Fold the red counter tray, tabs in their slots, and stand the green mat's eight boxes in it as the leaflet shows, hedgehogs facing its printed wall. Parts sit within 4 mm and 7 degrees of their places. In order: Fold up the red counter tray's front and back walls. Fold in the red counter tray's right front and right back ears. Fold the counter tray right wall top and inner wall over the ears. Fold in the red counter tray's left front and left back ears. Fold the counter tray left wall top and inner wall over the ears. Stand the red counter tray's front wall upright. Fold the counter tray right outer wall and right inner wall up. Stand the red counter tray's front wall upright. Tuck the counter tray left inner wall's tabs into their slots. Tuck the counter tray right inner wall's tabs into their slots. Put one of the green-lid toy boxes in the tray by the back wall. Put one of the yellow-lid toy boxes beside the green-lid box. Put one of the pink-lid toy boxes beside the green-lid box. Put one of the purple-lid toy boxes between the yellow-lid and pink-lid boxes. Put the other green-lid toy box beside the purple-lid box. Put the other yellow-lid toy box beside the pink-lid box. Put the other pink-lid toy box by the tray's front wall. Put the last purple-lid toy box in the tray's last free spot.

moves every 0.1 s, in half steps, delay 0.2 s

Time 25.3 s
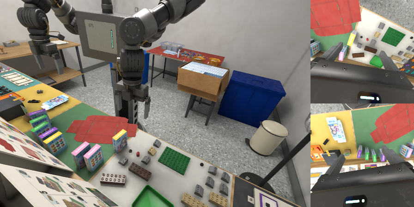C535 R381577412500600500593500464110e351469458 L484594364500600500593500464110e526493400

hold
R500494500 L500494500
R500482500e500482500 L500482500e500482500
R500466500e500464500 L500464500e500464500
R501452502e500454500 L501452502e500454500
R499446503e500452504 L501446502e502450504
R500450500e500454504 L498450501e501454502
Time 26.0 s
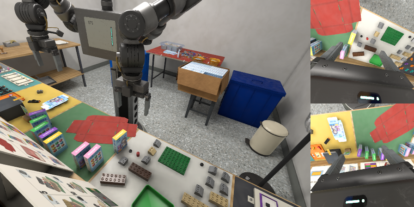C535 R381572412500600500593500464110e351465458 L484588363500600500593500464110e526489400

R500458500e500458500 L500456500e500458500
R500458500e500458500 L500458500e500458500
R500462500e499460498 L500464500e499460498
R500474500e499468494 L500476500e498468494
Le500486496
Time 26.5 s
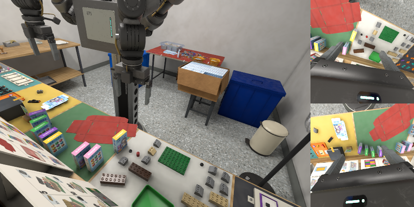C535 R381559412500600500593500464110e351453459 L484576364500600500593500464110e526477400

L500498500
hold
hold
hold
B500500501
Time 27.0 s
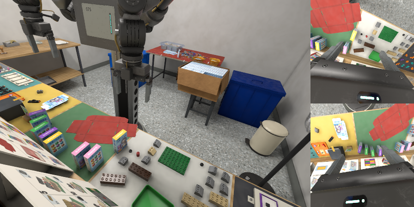C535 R381557412500600500593500464110e351449458 L484574364500600500593500464110e526473400

B500500505
B500500512
B500500520
B500500526
B500500533
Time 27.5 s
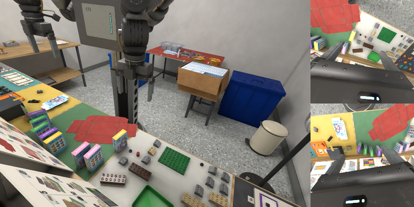C535 R383557411500600500594500467110e352449456 L488574365500600500594500467110e527473401

R503498501 L503500501 B500500540
B500500546
B500500551
L501498502 B500500557
B500500561
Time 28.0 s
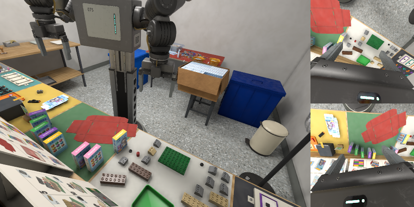C535 R399557405500600500598500481110e360449446 L509574374500600500598500481110e542473415

B500500566
R501500502 L501500502 B500500571
B500500575
R503500501 B500500577
L501498502 B500500580
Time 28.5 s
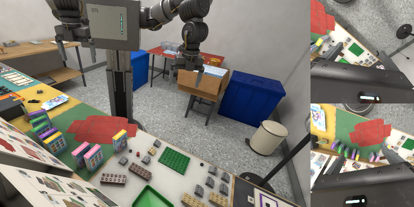C535 R427557400500600500600500505110e379449430 L541574398500600500600500505110e562473444

B500500582
B500500583
B500500584
B500500584
B500500583
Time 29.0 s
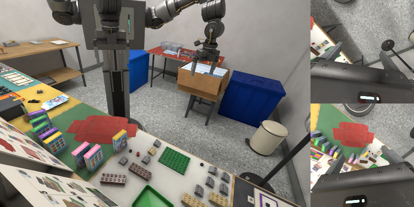C535 R462557403500600500593500536110e406449418 L572574436500600500593500535110e578473486

B500500582
B500500580
B500500578
B500500575
B500500573
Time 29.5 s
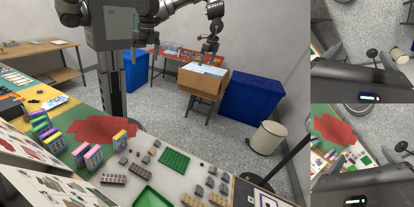C535 R495557417500600500578500563110e438449414 L589574483500600500578500563110e579473532

B500500568
B500500563
B500500559
B500500554
L499500498 B500500548
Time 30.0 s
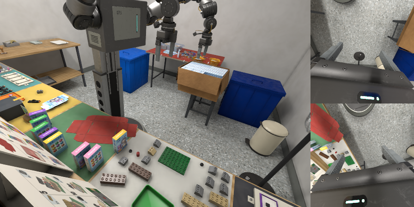C535 R518557437500600500559500581110e464449419 L592574524500600500559500581110e569473570

L499500498 B500500541
R498500496 B500500535
B500500529
B500500521
B500500514
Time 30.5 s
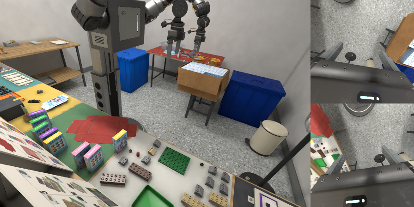C535 R529557451500600500545500589110e480449426 L588574549500600500545500589110e557473593

L500500496 B500500508
B503500503
R499500498 B513500500
R501500497 B526500499
B539500499
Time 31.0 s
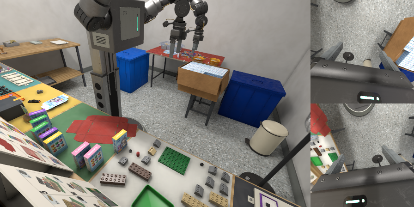C535 R532557455500600500542500591110e485449428 L587574555500600500542500591110e554473598

B549500499
L509504496 B557500500
B560500500
B560500500
B555500500
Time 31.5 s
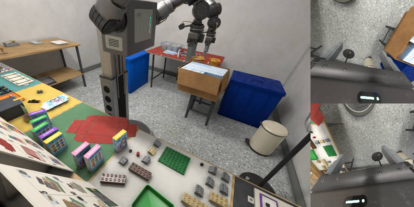C535 R555557444500600500542500591110e505449418 L610574544500600500542500591110e574473589

B548500500
B539500500
B527500500
B513500500
B502500497
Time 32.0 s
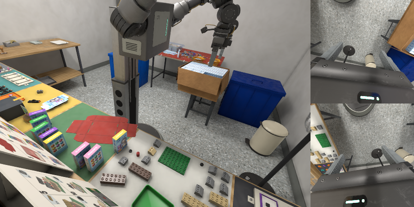C535 R580557432500600500542500591110e530449407 L635574532500600500542500591110e599473577

B499500491
B499500483
B500500474
R506504493 L506504493 B500500467
L504502494 B500500460
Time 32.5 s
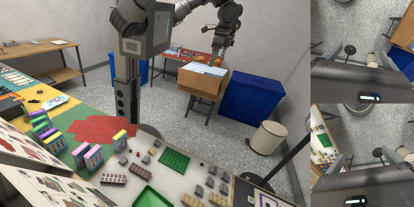C535 R577556429500600500545500589110e531449404 L636573527500600500545500589110e604473573

R497500497 B500500453
L496496500 B500500447
B500500442
B500500437
B500500432
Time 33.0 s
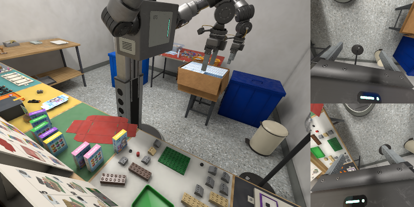C535 R565557413500600500560500580110e516449397 L641574499500600500560500580110e616473552

R499500498 L501500497 B500500426
B500500423
L495498498 B500500420
B500500419
B500500418
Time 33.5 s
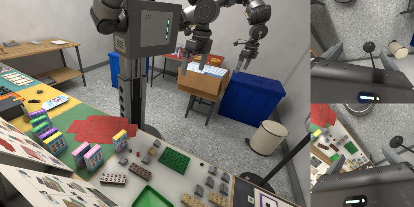C535 R541557393500600500579500561110e490449392 L637574456500600500579500561110e627473514

B500500417
B500500417
B500500419
B500500420
B500500422
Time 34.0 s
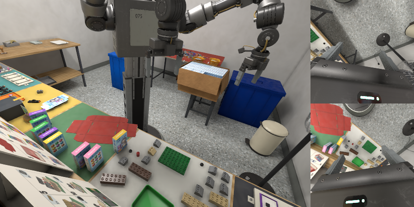C535 R508557380500600500594500534110e459449394 L618574410500600500594500534110e627473468

B500500425
B500500430
B500500435
B500500440
B500500444
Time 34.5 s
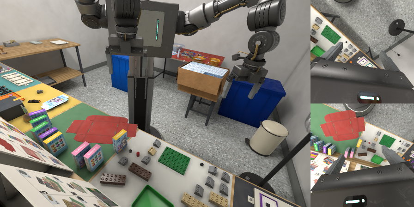C535 R475557377500600500600500506110e432449405 L590574375500600500600500506110e614473427

L503498501 B500500450
B500500457
R503500501 L503500501 B500500464
B500500471
L502500504 B500500479
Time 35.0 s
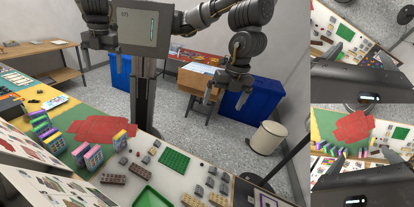C535 R453557380500600500599500486110e415449417 L566574356500600500599500486110e599473402

B500500487
R502500499 L503500501
hold
hold
hold
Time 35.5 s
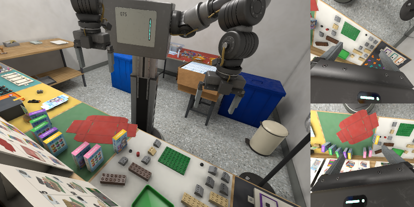C535 R448557382500600500598500481110e411449422 L558574352500600500598500481110e593473394

hold
hold
hold
L504498500
L512496502498498501500
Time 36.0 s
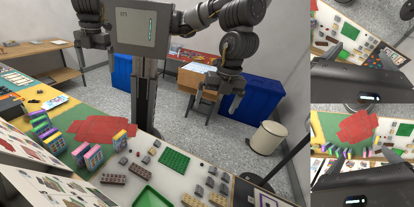C535 R448557382500600500598500481110e411449422 L558574352500600500598500481110e593473395

L520494502498494501500
L530492505498492501500
L537492506496490502500e526496526
L544492507494488502500e533496532
L550490511495486504500e541498539
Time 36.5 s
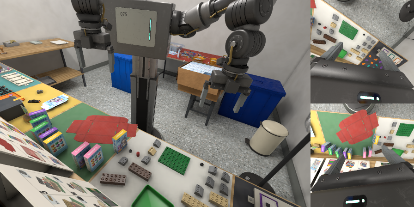C535 R448557382500600500598500481110e411449422 L564572353499600499599500485110e596473397

L555492516495486504500e545504544
L557496521496484506500e549510549
L558500525497482508500e552514552
L556506530498482510500e557520556
L551514533496482510500e557532558
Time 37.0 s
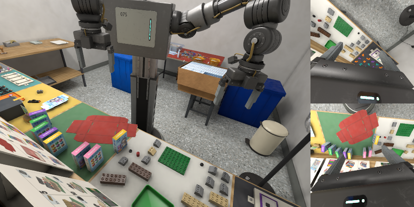C535 R448557382500600500598500481110e411450422 L577571357495600494600505499110e607474408

L543522536497482514500e556540561
L533528538498482516500e555550559
L520536542500484520500e553560558
L502544540500486522500e549572553
L486552539501490523500e544582547
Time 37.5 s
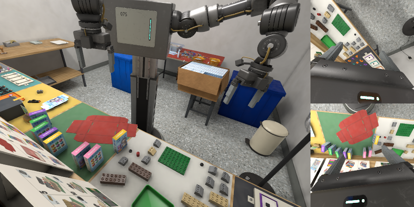C535 R448557382500600500598500481110e411449422 L589576366484598490597518515110e623483424

L467556534500494526500e535590537
L443560531501496528500e530602529
L421558525502500530500e519610514
L402552520503506532500
L383546515501512532500e496614484
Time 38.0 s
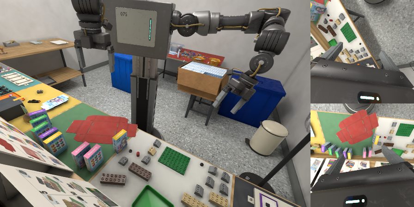C535 R448557382500600500598500481110e411449422 L581591375462592488589540522110e633506436

L367536513500516530500e483610470
L348522510497522529500e469608452
L339510514497528529500e456600438
L334498518496532528500e446582425
L336486524493536525500e436568416
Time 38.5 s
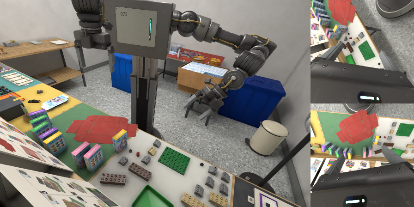C535 R448557382500600500598500481110e411449422 L546600379436577496577564509110e631536430

L338474532491540519500e425554406
L345466540489542515500e417536401
L354462549486544513500e407518398
L370462557484546509500e403498400
L388464563482548503500e397480400
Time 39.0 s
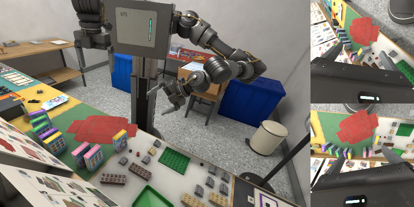C535 R448557382500600500598500481110e411449422 L503595387425565516561576479110e612553406

L404468567480548500500e393464406
L422476566479546496500e392450415
L438482563477546492500e392436424
L456490560474544489500e392426435
L473496553472542486500e395420447
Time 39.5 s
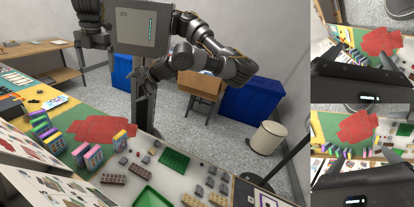C535 R448557382500600500598500481110e411449422 L477587404437569535544569443110e585547381

L486504543473540483500e398416459
L498508531473536483500e402408470
Re500500500 L508510523472532481500e412406481
L516512513472530481500e416408492
L521512504472528479500e422414496
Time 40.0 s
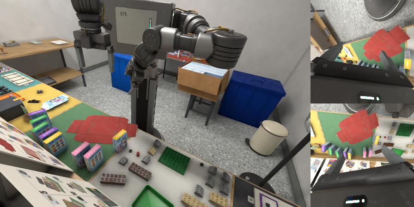C535 R448557382500600500598500481110e411449422 L472588415461585535526546415110e558525368

L526512495472524481500e429422506
L528510490474522480500e433426511
L528508484477518482500e441434514
L529506481478516483500e447438518
L526502480480514484500e454444520
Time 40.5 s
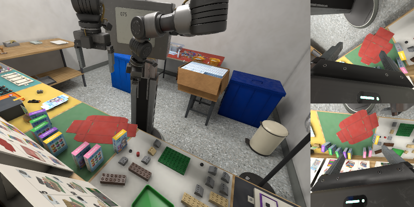C535 R448557382500600500598500481110e411449422 L478591415483597518510520403110e538504368

L524500481483510485500e458452520
L521500482486508488500e468464516
L517500484487506490500e471470514
L514498487491506493500e478478514
L509498492494504496500e490488507
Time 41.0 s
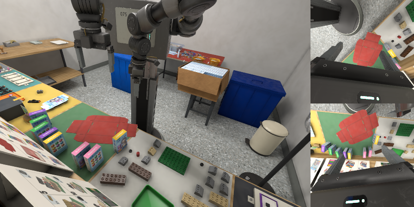C535 R448557382500600500598500481110e411449422 L485591410497600504502504400110e526490372

Le495494504
L502500499499500498500
hold
hold
R493516509500538500494e481514486 L500500500500500500494
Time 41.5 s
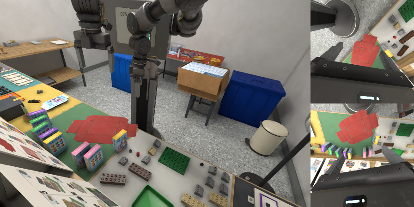C535 R448557382500600500598500481110e411449422 L486591408500600500500500400110e523487374

R487534516500574500500e459532470 L500500500
R484542518500590500500e444548461
R482542519500592500500e450550465 L497500499
R483542520500592500500e465540474
R485540521500590500500
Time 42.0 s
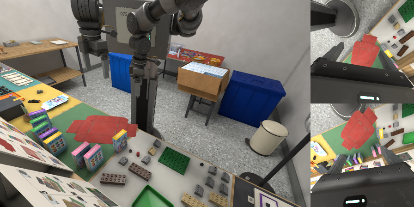C535 R446564385500600500576500435104e404455417 L486591408500600500500500400104e523487374

R488540523500590500500
R488540523500592500500
R484540520500592500500e484530483
R482540519500592500500e485530485
R484540520500590500500e487530484
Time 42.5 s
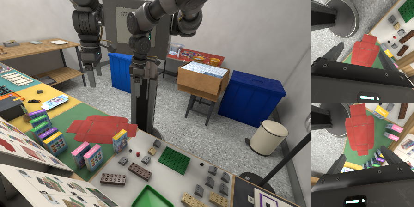C535 R442575391500600500503500400104e396465410 L486591408500600500500500400104e523487374

R487540521500590500500e487532484
R485540521500590500500e485534485
R484540520500592500500e485536485
R483540520500592500500e487534486
R484542520500592500500e490536487
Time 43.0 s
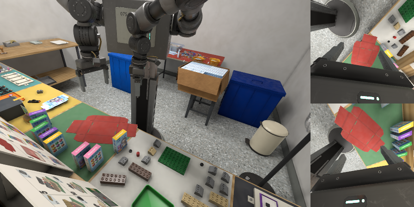C535 R437585396500600500428500431104e392474406 L486591408500600500500500400104e523487374

R485542521500590500500e490536487
R485540521500590500500e486542487
R484538520500592500500e472558486
R484540520500592500500e473560488 L494506496
R484542520500592500500e483550490 L463530468
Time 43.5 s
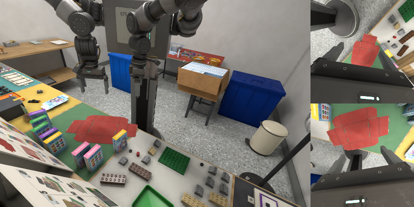C535 R433596401500600500400500508104e389483402 L486591408500600500500500400104e523487374

R484542520500590500500e490540491 L430556438
R484540520500590500500e484548494 L415570423
R484540520500590500500e474562496 L414572419
R485544521500592500500 L414574421
R484550520500588500500 L420576430
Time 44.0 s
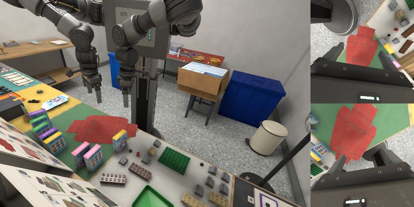C535 R429607406500600500439500579104e383497400 L472603395501600501500501400104e518496373

R487568516500572500500e484584498 L439584448501500502500
R492584512498552501500 L462590466
R496584506497528499500e487594505 L481584482501500502500
R498570501e490574507 L493570494501500502500e493568505
R501546502498500501500e494554507 L501550502e504554500
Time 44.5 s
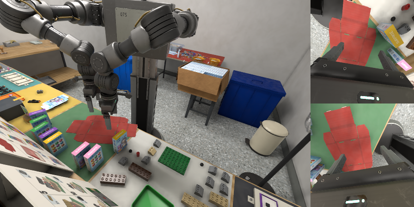C535 R426625410500600499499501600104e378518399 L456625381501600502500502400104e506516374

R501528502498500501500e496538506 L502532504
R502512499e492526508 L500514500
R500506500e492520508 L500506500500500500500
R500502500
hold
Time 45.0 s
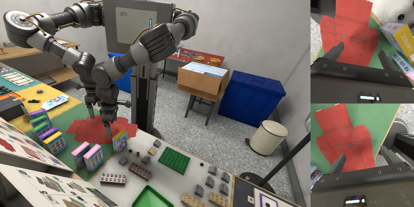C535 R426634410500600498501502600104e376531401 L456634381500600502500502400104e505527375

hold
R498530494 L496530495
R493560488 L491560489500502500500e497564512
R491566489 L492566491e497570514
R493552488 L494552492e501554513
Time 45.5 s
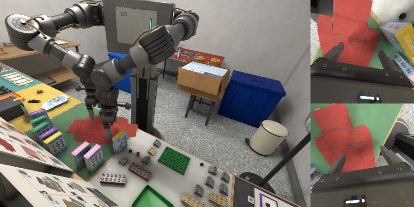C535 R426639410500600498500502600104e375534402 L456639380500600502499502400104e504529376

R497532493 L497532499e499536509
R500516496 L500518504498500501500e502526506
R502510499502502499500 L500512504496500502500e506520504
R501516497 L500514504496500502500e503518503
R502516499502500499500 L500516504e503518503
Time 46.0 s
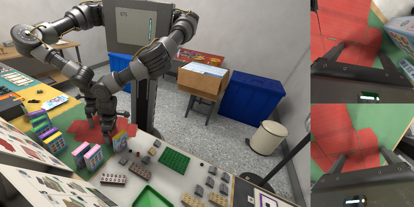C535 R424648407500600498500502600104e374543404 L454648379500600501499501400104e503542378

hold
hold
hold
R502516499504500498497 L500516500497500499497
hold
hold
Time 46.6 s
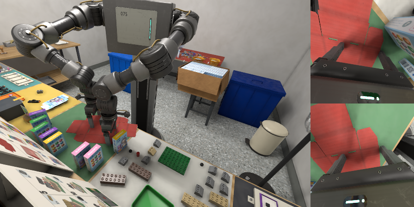C535 R424648407500600498501502600104e374543404 L454648380499600501499501400104e505544378

hold
R502516499502500499497
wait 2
R502516499504500498497
hold
R501516502504500498497
hold
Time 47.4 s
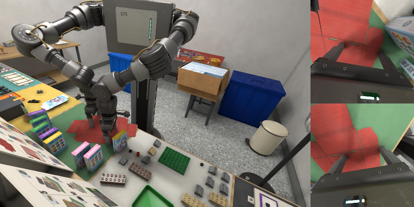C535 R424648407500600498501502600100e374543404 L454648380500600501499501400103e504544379

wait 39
R502514499506500499500 L502514499494500501500
R501508497513500499500 L502508499487500501500
R501504497521500498500 L503504501480500500500
R503500497525500498497 L501502502476500499500
R502500495526500500500 L502502504476500499497
R502500495526500500500 L502502504477500501500
